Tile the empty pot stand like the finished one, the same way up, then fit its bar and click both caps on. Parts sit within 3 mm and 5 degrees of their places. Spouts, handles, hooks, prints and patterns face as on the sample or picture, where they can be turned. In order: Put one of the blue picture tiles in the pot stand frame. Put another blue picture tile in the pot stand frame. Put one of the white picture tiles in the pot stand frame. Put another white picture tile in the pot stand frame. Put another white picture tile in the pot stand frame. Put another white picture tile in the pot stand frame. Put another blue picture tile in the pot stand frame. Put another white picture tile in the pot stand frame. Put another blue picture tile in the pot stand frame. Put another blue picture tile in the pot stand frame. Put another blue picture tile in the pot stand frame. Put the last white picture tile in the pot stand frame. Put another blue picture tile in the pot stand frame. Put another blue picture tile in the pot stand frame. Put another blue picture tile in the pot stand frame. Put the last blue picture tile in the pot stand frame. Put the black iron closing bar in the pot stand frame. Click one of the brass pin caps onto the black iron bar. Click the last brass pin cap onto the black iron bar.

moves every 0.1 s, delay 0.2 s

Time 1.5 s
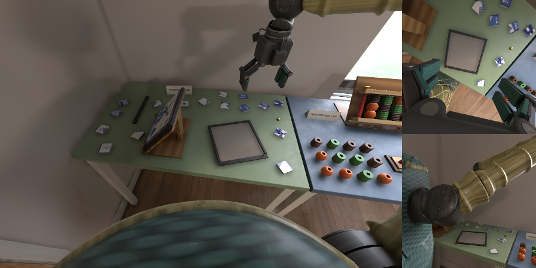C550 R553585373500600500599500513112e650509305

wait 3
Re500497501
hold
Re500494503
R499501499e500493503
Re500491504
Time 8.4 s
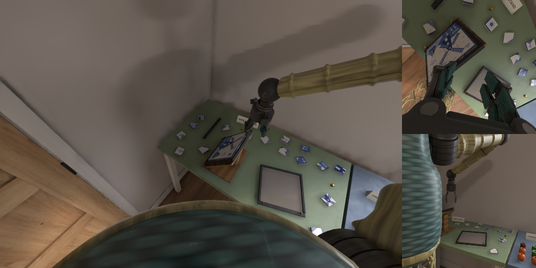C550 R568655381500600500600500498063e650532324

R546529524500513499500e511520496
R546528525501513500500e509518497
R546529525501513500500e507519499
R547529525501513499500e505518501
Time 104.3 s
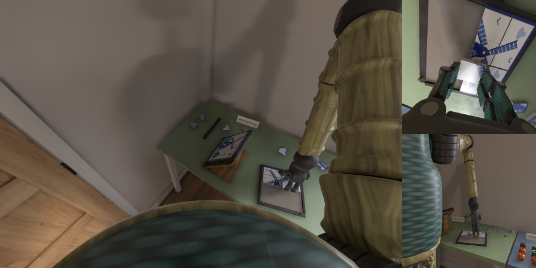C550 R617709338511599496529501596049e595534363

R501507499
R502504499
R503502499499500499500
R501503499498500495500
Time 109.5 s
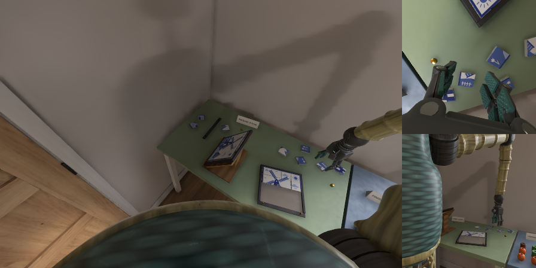C550 R674704367500600502467498594063e660539314

R513517507499495500500
R504512503
R498505500
R495500499
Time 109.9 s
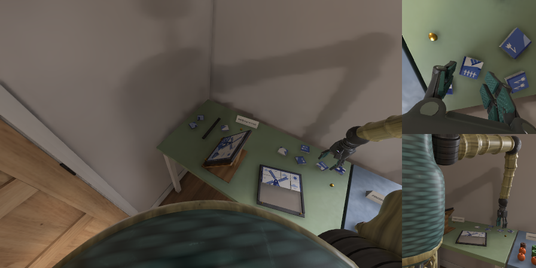C550 R680713370499600499459501591063e661550312

hold
R492496500500499499500
R492496501
hold
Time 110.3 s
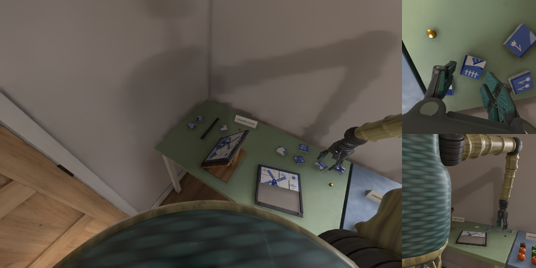C550 R675714370499600499459500591063e654547314

hold
hold
R495500499
R494500499
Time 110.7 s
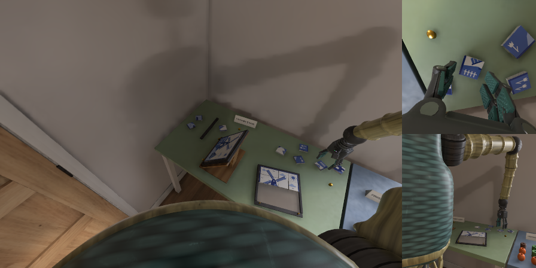C550 R674713370499600499459500591063e652545314

R493500499
hold
hold
R498502500
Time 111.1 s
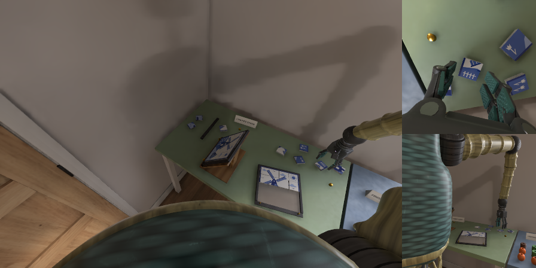C550 R673712369500600499459501591063e653545315

hold
hold
hold
hold
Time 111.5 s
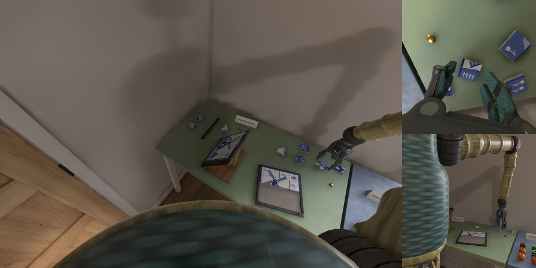C550 R676712370500600499459501591063e656546315

hold
hold
hold
R501502500
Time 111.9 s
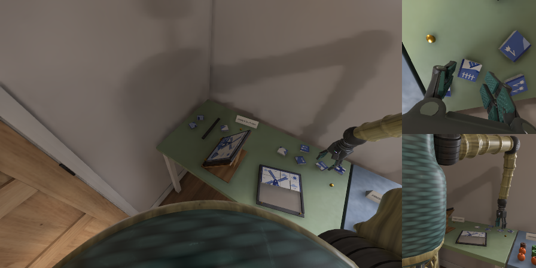C550 R678712370500600499459501591063e660548314

R503502500
R504502500
R503502500
hold
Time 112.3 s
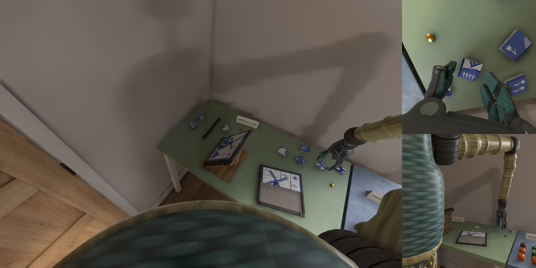C550 R680712370500600499459501591063e662549314

hold
hold
R498507499500502500500
R496514499500503500500
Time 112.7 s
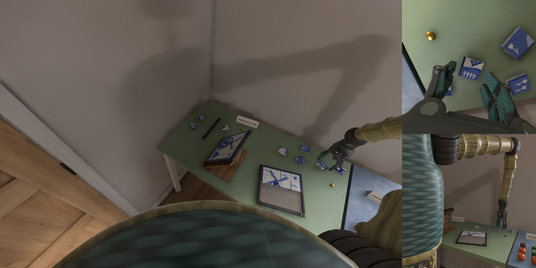C550 R681713371499600499459501591063e663551313

R497517499500502500500
R498515500501501500481
R498508499
R497502500
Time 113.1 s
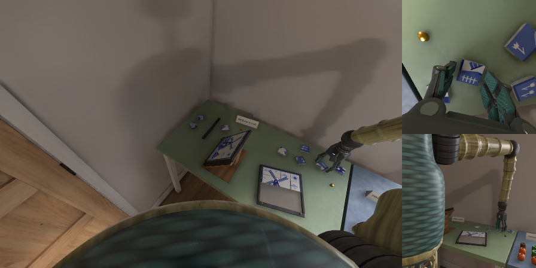C550 R680720370499600499461500592062e661555315

hold
hold
R497498500500500500493
R497498500500500500504
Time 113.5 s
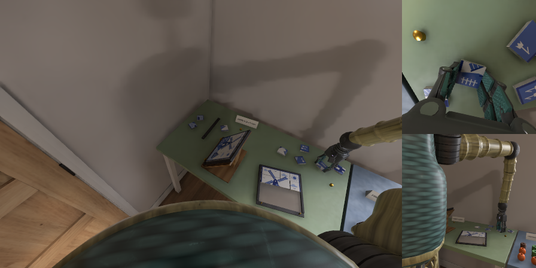C550 R678721370499600499462500592049e659556316

hold
hold
hold
hold
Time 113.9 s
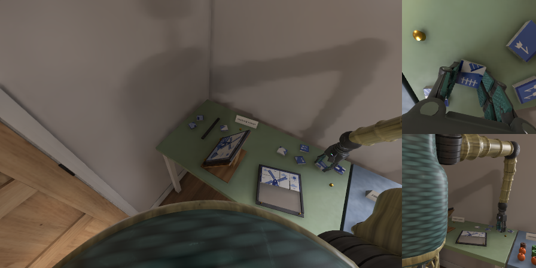C550 R677721370499600500462500592049e658555316

R497499499
R496498499
R495498499
hold
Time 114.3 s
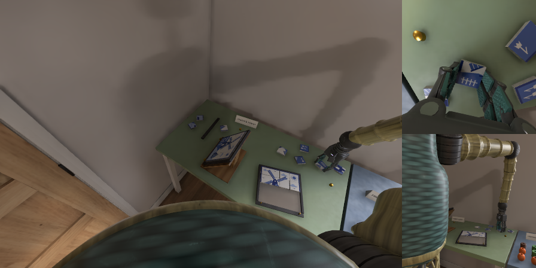C550 R676720370499600500462500592049e657554316

hold
R498499499
R498496499
R498492500
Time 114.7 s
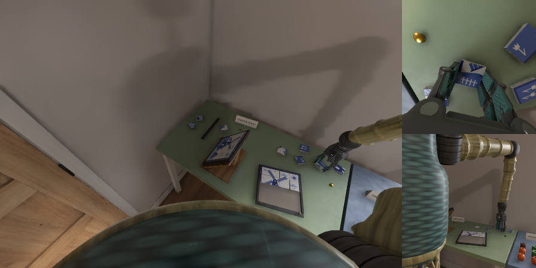C550 R676720370499600499462500592049e657553316

R496484500500501500500
R493476497500504500500
R485469495500509500500
R477467492499515499500
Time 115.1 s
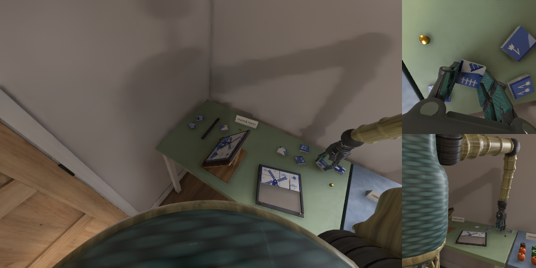C550 R675715370499600500463500593049e657550315

R466472487499522499500
R456479484500528500500
R449488481500533500500
R446494479499536500500
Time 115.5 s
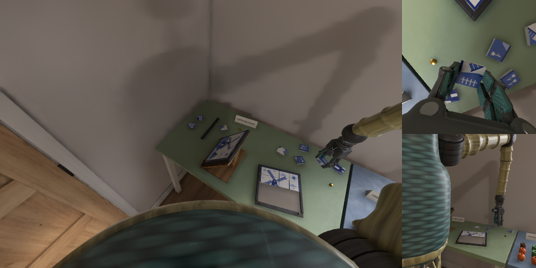C550 R663703365499600500489500599049e646533319

R446499479499536500500
R447501479500537500500
R448502479500537501500
R451503478500537501500
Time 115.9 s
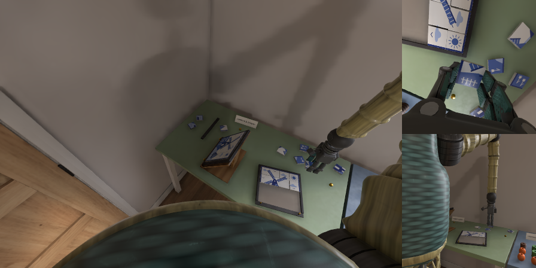C550 R642700356501600500542500591049e628522334

R452504479500537501500
R455505480500536502500
R456505479500537502500
R453503478500537501500
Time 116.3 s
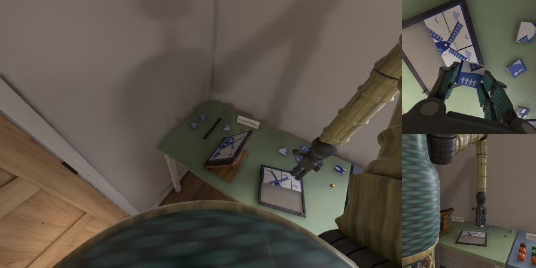C550 R626699348501600500584499554049e623522345

R449502478500535500500
R449506479500533500500e499513507
R456512482500529501500e509521505
R467517486500524501500e513526505
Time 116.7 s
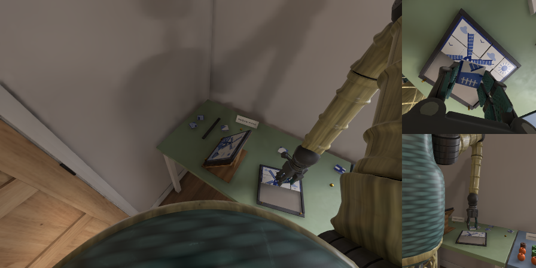C550 R603701339501600499600499503049e610523350

R481520491500516501500e513527505
R491520494500509501500e513524503
R495513498e510516501
R497506499500501501500e504507501
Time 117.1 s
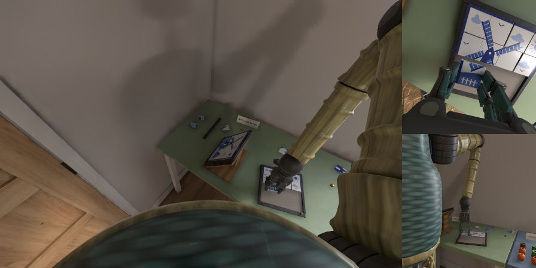C550 R592709334500600499596500471049e615535354

Re501504500
R499500499
hold
hold
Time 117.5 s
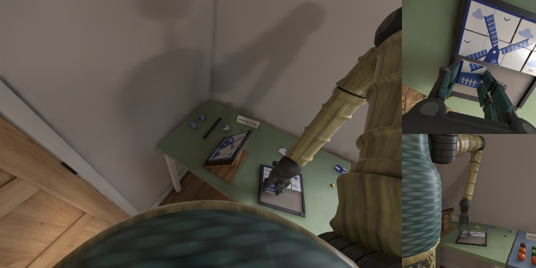C550 R592711334499600499595500470049e618538354

hold
hold
R500499500
R501499500
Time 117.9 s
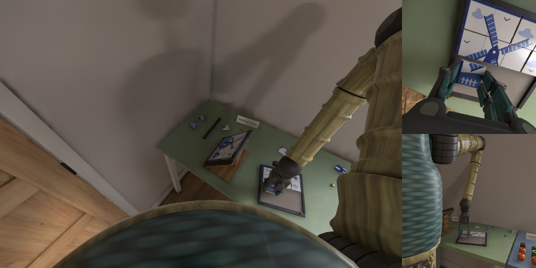C550 R592711334499600499596500470049e618538354

hold
hold
hold
hold
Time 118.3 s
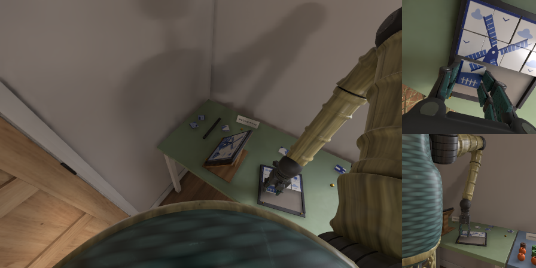C550 R592711334499600499596500470049e617537354

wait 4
R500500500
hold
hold
hold
R501505499
R501510499501499500500
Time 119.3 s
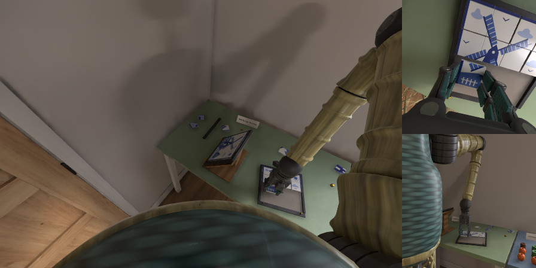C550 R592711334499600499596500470049e618538354

R501511500
R501509502
R501506503
R500503504
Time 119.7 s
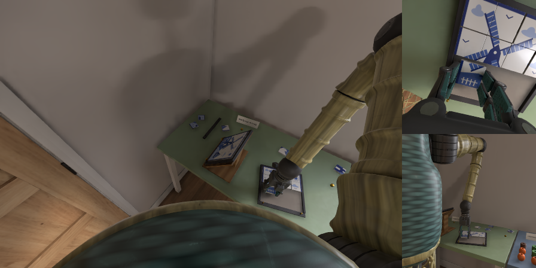C550 R593715334499600500596501471049e619542354

R500502502
R500502500500500499510
R500502500500500500507
hold
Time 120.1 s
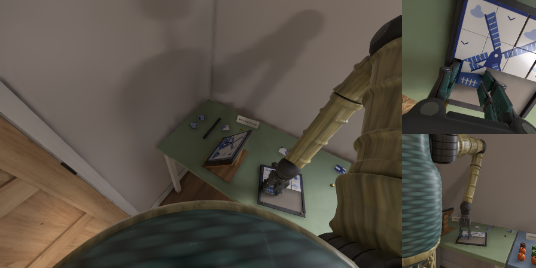C550 R593717335499600500596501471049e619543355

hold
R499499499501500501500
R501495499502500507500e530498480
R502492500504500514500e553497463
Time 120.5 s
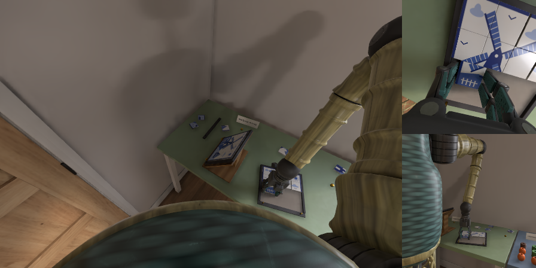C550 R593717335499600500596501471056e619544355

R498493500504500514500
R493497501503500510500
R489499504
R490499503
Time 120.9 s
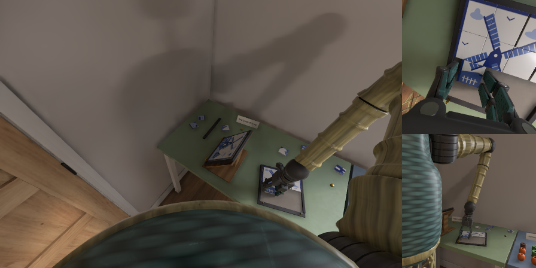C550 R592715335482598505594518472056e638544342

R492498501500500500500
R495499500
hold
hold
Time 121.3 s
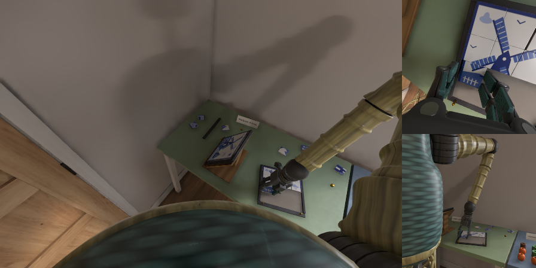C550 R589715336480598505594520472056e639545341

hold
R498499500
hold
hold
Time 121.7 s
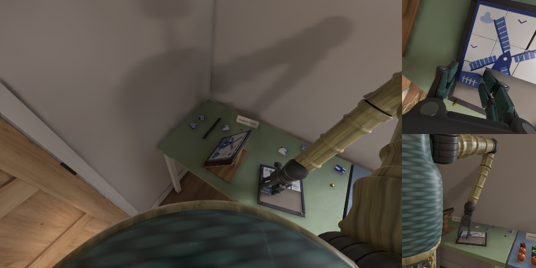C550 R589715336480598505594521472056e638545341

R502499499
R503498499
R502495500
R501492501
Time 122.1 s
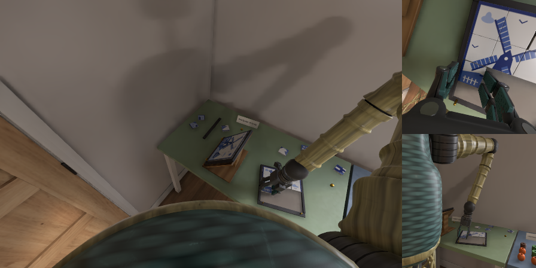C550 R589715336480598505594521472056e639545341

R501484504500501500500
R501477510500503500507
R502471521500505499500
R505468531499508498500
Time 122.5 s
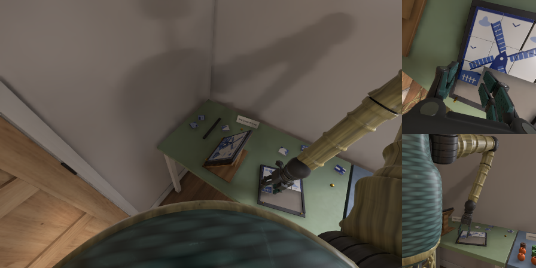C550 R590710337480598506593521471057e638537339

R506469542499510498500
R507473550499512498500
R509477555499514498500
R509481558499514498500
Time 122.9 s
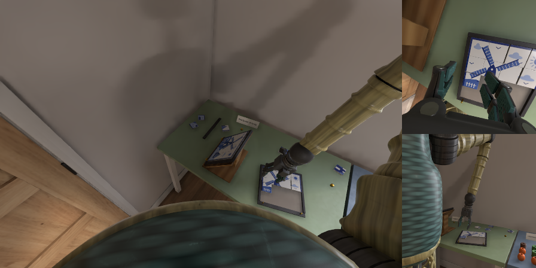C550 R593697352483598507589519459063e625521341

R507483560499514498500
R504485559499515497500
R499487558499516497500
R493490558499516498500
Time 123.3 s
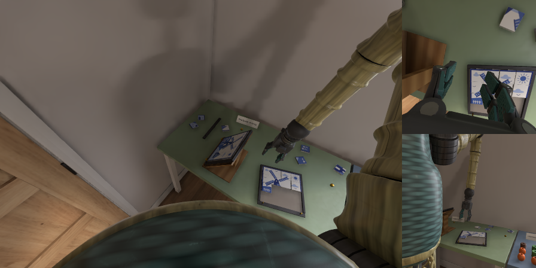C550 R597689377488599508579515440063e603514349

R483495556498516498500
R474501553498516498500e424517525
R464506548498516498500
R457509543498516498500
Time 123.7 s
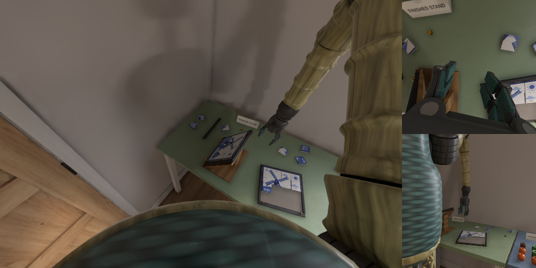C550 R593686402493600507562510422063e573518361

R453512539499515498500
R452514537499514499500
R451515535498514499500
R451517534498514499500
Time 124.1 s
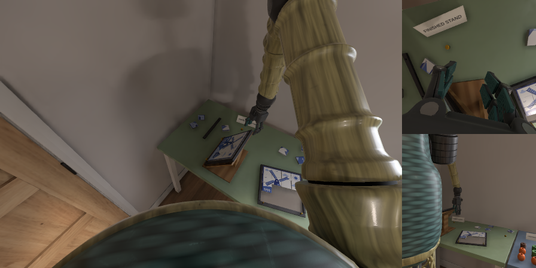C550 R579689419497600505544506411063e549527366

R451519533498514500500
R456521531498513500500
R463525526499511500500
R471527520499508500500
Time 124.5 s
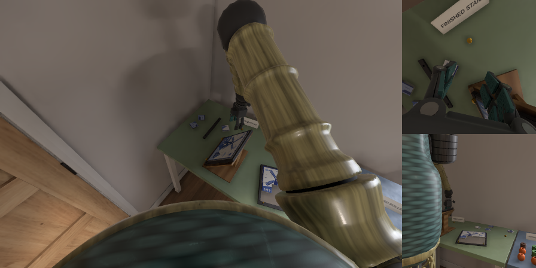C550 R558696435499600502524502403063e525544368

R482525513500506500500e488533502
R490521508
R497513504501501500500
R501507501
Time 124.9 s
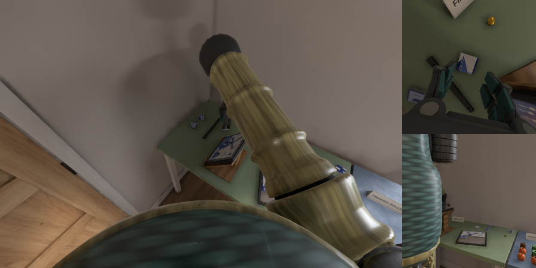C550 R545707444500600499511499401063e515561369

hold
R500501499
hold
hold
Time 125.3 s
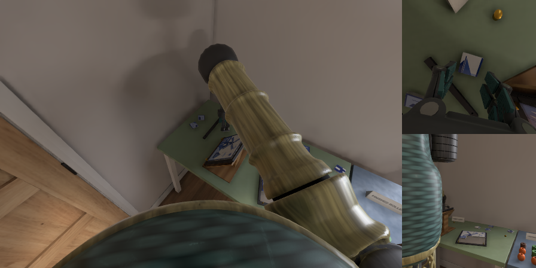C550 R544712445500600500510500401063e515566369

hold
hold
hold
R507506501
R512513502500499499500
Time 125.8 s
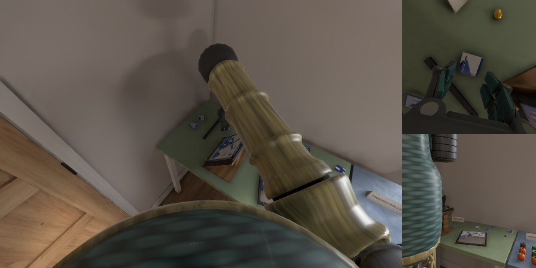C550 R544712445500600500510500401063e515565369

R510517501
R504516501500500500481
R500510500500500500500
R499503500
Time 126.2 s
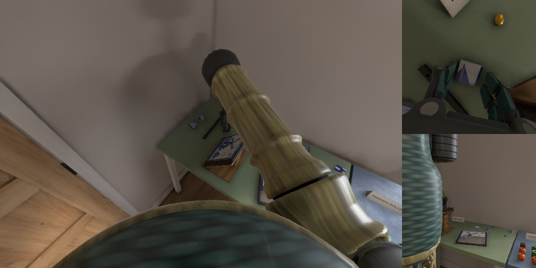C550 R548718446500600499511499401057e518571371

hold
hold
R500497501500500500493
R501492500500500500504
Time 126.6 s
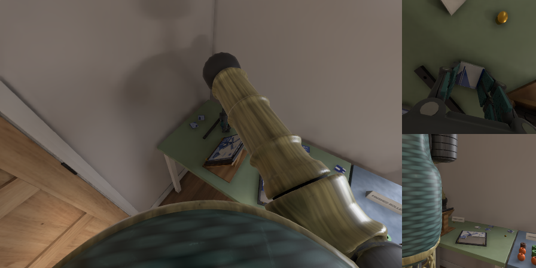C550 R548719446500600499511499401049e518572371

R502483498500499500500
R505474496
R512466490500497500500
R521462485500494499500
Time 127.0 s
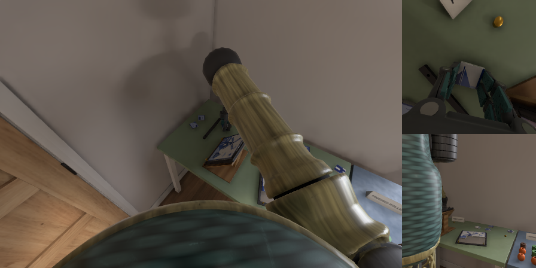C550 R549714446500600500512500401049e518569371

R531464478500492500500e513457496
R537469472499490500500e520458496
R543475467499488500500e530459497
R547478465500487499500
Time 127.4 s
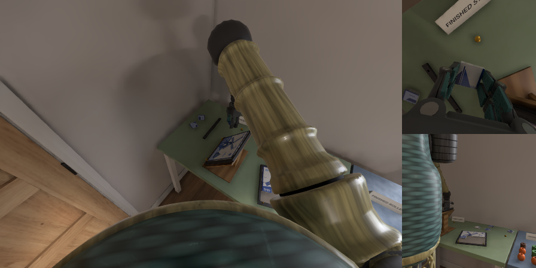C550 R559699438500600500521500402049e521551369

R548482462500486500500
R549484462499486500500
R548486460499486500500
R547488459499486499500
